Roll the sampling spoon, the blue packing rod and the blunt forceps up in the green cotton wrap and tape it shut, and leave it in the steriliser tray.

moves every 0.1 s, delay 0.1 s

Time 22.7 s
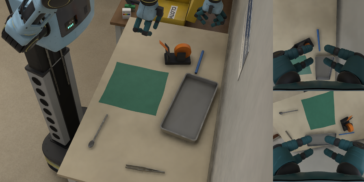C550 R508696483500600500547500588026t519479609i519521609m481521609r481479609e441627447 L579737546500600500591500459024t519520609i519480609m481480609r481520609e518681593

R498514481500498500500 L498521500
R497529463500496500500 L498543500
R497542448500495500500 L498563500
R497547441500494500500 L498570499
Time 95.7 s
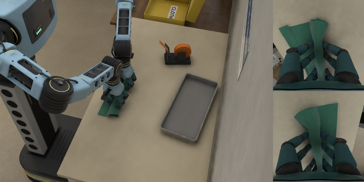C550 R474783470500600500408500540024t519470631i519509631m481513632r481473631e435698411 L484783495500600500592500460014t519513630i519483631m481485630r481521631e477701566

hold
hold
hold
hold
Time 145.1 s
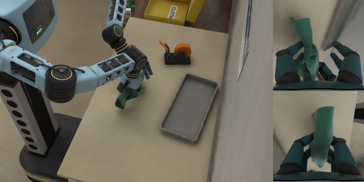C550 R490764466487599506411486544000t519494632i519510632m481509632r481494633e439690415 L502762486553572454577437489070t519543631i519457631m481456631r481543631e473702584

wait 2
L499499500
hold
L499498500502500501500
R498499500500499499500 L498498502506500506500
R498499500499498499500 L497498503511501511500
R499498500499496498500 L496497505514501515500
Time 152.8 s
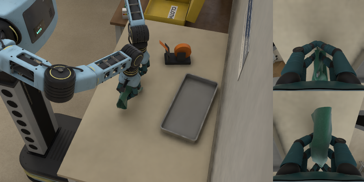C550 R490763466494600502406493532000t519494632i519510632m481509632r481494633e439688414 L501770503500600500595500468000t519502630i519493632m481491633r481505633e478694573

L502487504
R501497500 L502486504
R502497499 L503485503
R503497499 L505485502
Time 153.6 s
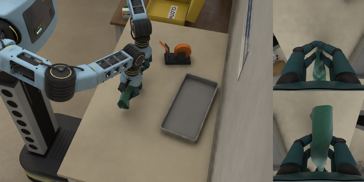C550 R491762466493600502406493532000t519494632i519510632m481509632r481494633e439688415 L503763505500600500595500468000t519502630i519493632m481491633r481505633e478691575

R507496498 L509486499
R508497497 L509487499
R508497497 L510487499
R508497497 L509487499
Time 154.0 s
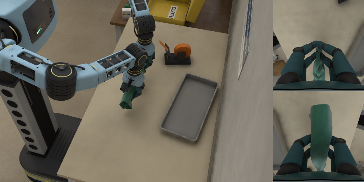C550 R494761465493600502406493532000t519494632i519510632m481509632r481494633e440688416 L506759505500600500595500468000t519502630i519493632m481491633r481505633e478690575

R505497498 L507490500
hold
hold
hold
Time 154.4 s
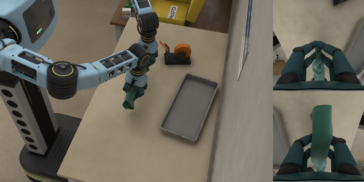C550 R496761464493600502406493532000t519494632i519510632m481509632r481494633e441688417 L509756504500600500595500468000t519502630i519493632m481491633r481505633e479688574

R499499500 L499499500
hold
hold
hold
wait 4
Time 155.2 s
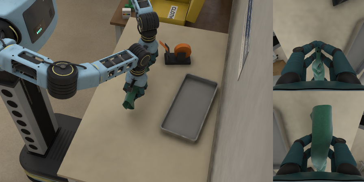C550 R496761464494600502406493532000t519494632i519510632m481509632r481494633e441688417 L509756504500600500595500468000t519502630i519493632m481491633r481505633e479688574

hold
hold
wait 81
R497504500499499498500 L498505502499500499500
R496509500498499495500 L496510503499499498500
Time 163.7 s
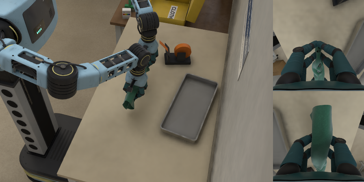C550 R496761464494600502406493532000t519494632i519510632m481509632r481494633e441688417 L509756504500600500595500468000t519502630i519493632m481491633r481505633e479688574

R495514501497499493500 L495515505499499497500
R495515501497500492500 L495515505499499496500
R494515502498500492500 L495515505498500495500
R492515502498499491500 L493515506498500495500
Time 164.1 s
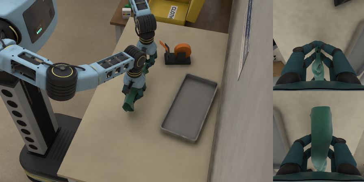C550 R496765464500600499405501531000t519494632i519510632m481509632r481494633e440689416 L508760506503600499595497469000t519502630i519493632m481491633r481505633e478690575

R489515503497499490500 L489516506498500494500
R486515504496500488500 L484516507498500492500
R482514506495500487500 L480516507497500491500
R480513506495500486500 L477516507496500490500
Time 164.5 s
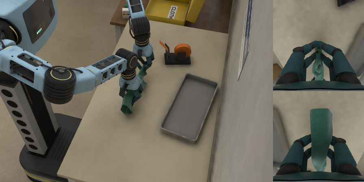C550 R492771465513599495406514531000t519494632i519510632m481509632r481494633e438689413 L505766508512599497594488469000t519502630i519493632m481491633r481505633e476692581

R478512506496500486500 L476516507496500490500e495504515
R478512506496500486500e498502497 L475515507496500490500
R479512506496500488500e499503499 L476513506497500492500
R481511505496500489500e500504501 L478512505497500493500
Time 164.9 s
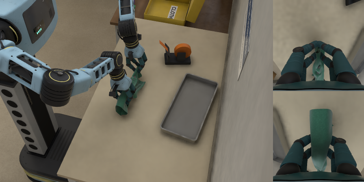C550 R487774467527596491409528530000t519494632i519510632m481509632r481494633e437690411 L499771510522597493593477470000t519502630i519493632m481491633r481505633e475693585

R483510505497500491500e500505501 L479512505498500494500
R483510505497500491500e501506503 L480512505498500494500
R483510505497500491500 L480512505498500494500
R483510505497500491500 L481511504498500494500
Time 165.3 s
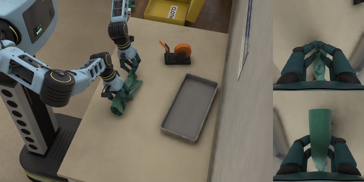C550 R482777468537592488412539529000t519494632i519510632m481509632r481494633e437691411 L493775511528595491591470470000t519502630i519493632m481491633r481505633e474695587

R483510505497500491500 L481511504498500494500
R484509504497500491500 L481511504498500494500
R488506503 L486508503
hold
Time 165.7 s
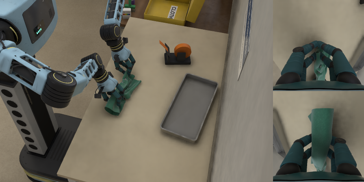C550 R477781470545588485417548527000t519494632i519510632m481509632r481494633e437694413 L487778512535593489589464471000t519502630i519493632m481491633r481505633e472698589

hold
hold
hold
hold
hold
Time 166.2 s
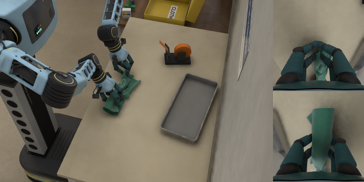C550 R476781470547587484417550527000t519494632i519510632m481509632r481494633e438695413 L486779512536593488588463471000t519502630i519493632m481491633r481505633e472699589

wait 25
R499500500500500499500
hold
hold
R499499500
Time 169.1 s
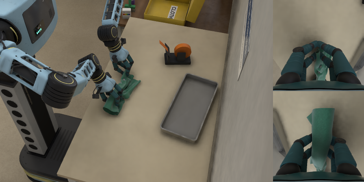C550 R476781470548587484418550527000t519494632i519510632m481509632r481494633e438696414 L486779512535593488588463471000t519502630i519493632m481491633r481505633e472699589

hold
R499499500501500502500t500513494i500481491m500481491r500520490
R498499500503500507500t500506496i500488494m500488494r500511494
R497499500504500512500t500496499i500499498m500500498r500498498
R496499500505500515500t500493499i500504499m500504498r500493498
R496499501506500515500t500491500i500507500m500507499r500490499
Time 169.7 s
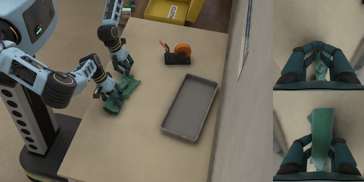C550 R476781470543589486415545528000t519493631i519509631m481510632r481493632e437695413 L486779512536593488588463471000t519502630i519493632m481491633r481505633e472699589

R496499501505500513500t500492500i500507500m500507499r500491499
R496499501504500511500t500493500i500507500m500508500r500493500 L498499500t500475482i500541466m500542466r500458464
R496498501503500509500t500496500m500507500 L497500501t500488491i500525482m500527482r500474481
R496498501503500508500t500496500i500506500m500506500r500495500 Lt500507499i500501495m500502495r500500495
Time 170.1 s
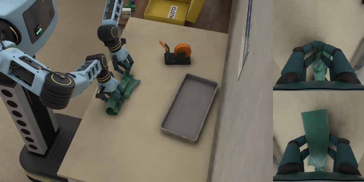C550 R475781470528596491409529530020t519482631i519517631m481519631r481482631e437694411 L486779512536593488588463471000t519502630i519493632m481491633r481505633e472699589

R495499501503500507500t500497500i500504500m500502500e500496499 L496500501t500515501i500489499m500491499r500512499
R495499501503500506500t500495500i500505500m500503500r500495500 L496500501i500488500m500489499r500514499
R495500500502500505500 L496500501
R496500501501500504500t500495500i500505500m500505500r500495500 L496499501m500496500r500505500
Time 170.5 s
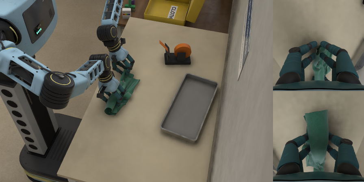C550 R474781471521598493407522531028t519478631i519522631m481522631r481478631e437693411 L485779513536593488588463471012t519515631i519487630m481486631r481514631e472699590

R496499501501500504500r500496500 L496498501
R495499501501500503500t500495500i500505500m500505500r500494500 L496496501501500501500t500511500i500489500m500490500r500509500
R495499501501500503500r500496500 L497495501502500504500
R495500501501500503500t500495500i500505500m500505500r500494500 L498493501503500507500i500492500
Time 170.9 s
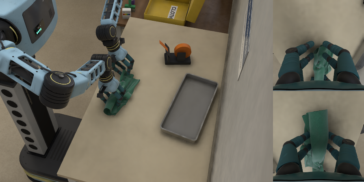C550 R472781471516599495406517531040t519472631i519528631m481528631r481472631e436693411 L484779513535593489588463471029t519523631i519477631m481477631r481523631e472699590

R495500501r500496500 L499492501503500509500m500497500
R495497501501500503500t500496500i500505500m500505500r500495500 L499491501503500510500
R497491500501500504500m500503500r500497500 L499490501503500511500
R498486500502500505500 L499489500504500511500
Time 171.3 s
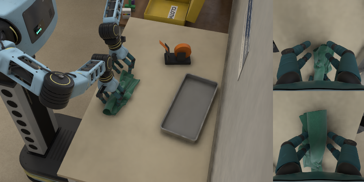C550 R471781471513599496406514531049t519467631i519532631m481533631r481467631e436693411 L484776514526596491591472470040t519528631i519472631m481472631r481528631e472697590

R499482499502500506500 L500490499504500511500
R500481499502500506500t500501500i500499500m500499500r500501500 L501489494504500510500t500505500i500495500m500495500r500505500
R501482497502500506500i500499500 L503489489503500509500
R502483493502500505500 L505488483502500508500
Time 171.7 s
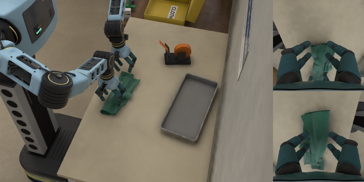C550 R471776471507600498405507531051t519467631i519534631m481533631r481467631e436690409 L484773513515599495594485469044t519531631i519470631m481470631r481530631e474695588

R505484485502500504500 L508488478502500506500
R508485479 L509489475502500506500e510495471
R510486474501500502500 L509490473502500506500
R511487471501500502500 L509490473502500506500
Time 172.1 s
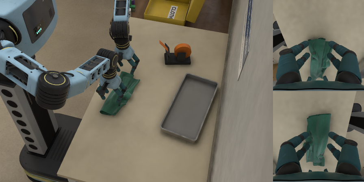C550 R472771468503600499405503531050t519467631i519533631m481533631r481467631e434688407 L486770508508600497595492469049t519533631i519468631m481468631r481532631e476694582

R511487470500500502500 L510490473502500506500
R509489475500500502500 L508491477501500505500
R506492483 L505494485
R502496492
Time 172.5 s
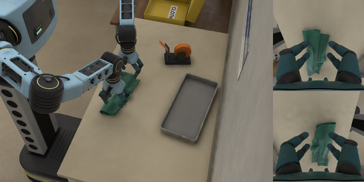C550 R476767459501600500405501531050t519467631i519533631m481533631r481467631e431686402 L489768499501600500595499469049t519533631i519468631m481468631r481532631e478693573

hold
L499499500
hold
hold
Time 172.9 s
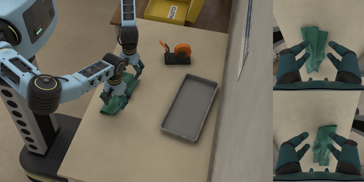C550 R477767457500600500405500531050t519467631i519533631m481533631r481467631e430686402 L490767497500600500595500469049t519533631i519468631m481468631r481532631e478693571

hold
hold
L500500501
hold
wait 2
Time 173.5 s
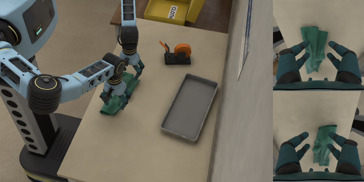C550 R477767457500600500405500531050t519467631i519533631m481533631r481467631e430686402 L490767497500600500595500469049t519533631i519468631m481468631r481532631e478693571

R502501506501498504500t500495500i500504500m500505500r500495500 L501501501502500503500t500505500i500495500m500495500r500505500
R505503512502497507500t500483500i500516500m500517500r500483500 L501502502503500507500t500516500i500483500m500483500r500517500
R507505518503496511500t500482500i500518500m500519500r500481500 L502504502504501510500t500518500i500481500m500481500r500519500
R508505520503496512500r500486500 L502504502504501512500
R508505521504496512500 L503505502504501512500m500493500
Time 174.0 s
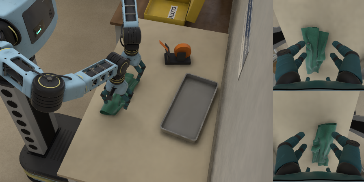C550 R478767460494600501404494529075t519453631i519545632m481545631r481455631e433687405 L491768498494600502595506469075t519547632i519455631m481455631r481545631e479694569

R508505521504496512500 L502505502504501512500
R507505521504496512500 L501505502504501512500
R508505520504496512500 L501505502504500511500
R507507519503495511500 L501505502504500511500
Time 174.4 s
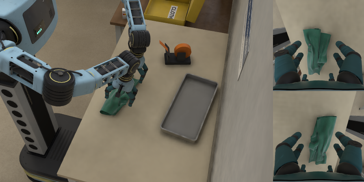C550 R481769466480598504405479524087t519449631i519551631m481552631r481448631e439691414 L491769498481598507593520468088t519552631i519448631m481448631r481552631e478696565

R506508517503496511500 L501506501504500511500
R504509513 L501507501503501508500
R502508509502498504500 L500508501
R501509505501499501500 L499509501
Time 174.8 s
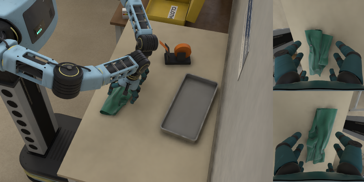C550 R483772472467594506408467519087t519449631i519551631m481552631r481448631e443695424 L492771499469594511589533469088t519552631i519448631m481448631r481552631e478698560

R499509503 L499510501500500500500
R499510501 L499511500
R499511501 L499511500
R499511500 L499511500
